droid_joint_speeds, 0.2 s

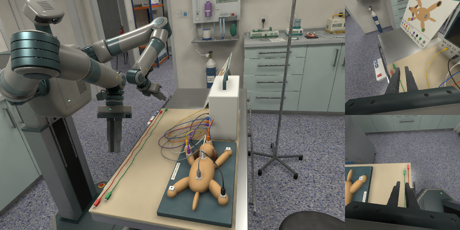R joints 117 30 -124 133 95 -87 14, 442 -253 161, 3 -46 -89, -98 14 -11, 18. L joints 108 24 -127 137 81 -103 2, 455 286 142, 23 67 -71, 95 -31 1, 18. Torso joints 685. Base. Camera 899 -871 641, -29 85 -44, 96 27 -10

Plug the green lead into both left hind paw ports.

[-0.45, -0.36, -0.39, -0.19, -0.31, -0.23, -0.02, 0.86, -0.32, 0.18, -0.18, -0.24, -0.02, 0.07, 0.38, 0.86, 0.000, 0.000, 0.000, 0.00]
